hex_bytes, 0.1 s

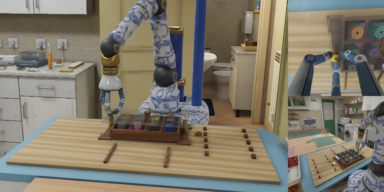R -127 409 1338, 0 100 0, 76 0 -65, 19, tips 0 -18 146, 16 8 146, -15 9 146. Base. Camera 501, 0 25 97, 100 -1 0

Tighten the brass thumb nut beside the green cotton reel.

8008008007FB7F9A87F7A800800800800800800800800800800800800
